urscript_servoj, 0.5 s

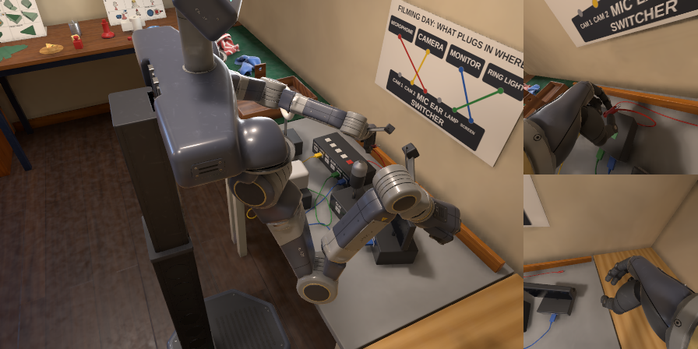R joints 43 32 -10 123 25 -111 30, 443 -330 362, 24 35 -90, 82 -57 0, 29, tips 15 25 124, 23 69 126, 6 69 125, -10 40 66, -21 39 60. L joints 21 60 -86 70 13 -80 108, 641 142 180, 27 -5 -96, -67 -73 -15, 0, tips 17 -36 106, 19 -56 108, 7 -45 62, -10 -43 56, -22 -42 51. Torso joints 732. Base. Camera -101 -713 1011, 26 70 -67, 93 -36 -1
servoj([0.7441, 0.5531, -0.1797, 2.1504, 0.4406, -1.9372, 0.5257]) # right
rq_move(178) # right
set_thumb([0.015, 0.025, 0.124]) # right
set_index([0.023, 0.069, 0.126]) # right
set_middle([0.006, 0.069, 0.125]) # right
set_ring([-0.010, 0.040, 0.066]) # right
set_little([-0.021, 0.039, 0.060]) # right
servoj([0.3621, 1.0534, -1.4967, 1.2238, 0.2237, -1.4014, 1.8905]) # left
rq_move(255) # left
set_thumb([0.017, -0.036, 0.106]) # left
set_index([0.019, -0.056, 0.108]) # left
set_middle([0.007, -0.045, 0.062]) # left
set_ring([-0.010, -0.043, 0.056]) # left
set_little([-0.022, -0.042, 0.051]) # left
set_torso([0.732])
set_base([0.000, 0.000, 0.0000])

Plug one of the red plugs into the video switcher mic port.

servoj([0.7446, 0.5530, -0.1789, 2.1519, 0.4418, -1.9387, 0.5257]) # right
servoj([0.2430, 1.1649, -1.4456, 1.0405, 0.3186, -1.1974, 1.7205]) # left
set_thumb([0.019, -0.047, 0.101]) # left
set_index([0.021, -0.043, 0.100]) # left
set_ring([-0.010, -0.042, 0.056]) # left
set_little([-0.022, -0.042, 0.050]) # left
set_base([0.000, 0.000, 0.0002])
